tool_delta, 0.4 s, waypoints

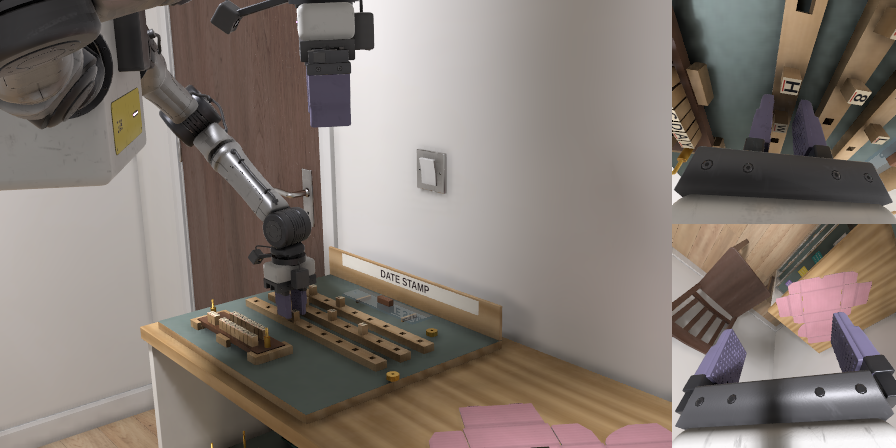R -12 112 875, 0 100 0, -5 0 100, 94. L -115 620 1642, 0 100 0, 80 0 60, 24. Base. Camera 1513, -1 26 97, 100 4 0

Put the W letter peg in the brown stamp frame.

R500500500 L500500500500500500476 B500500500
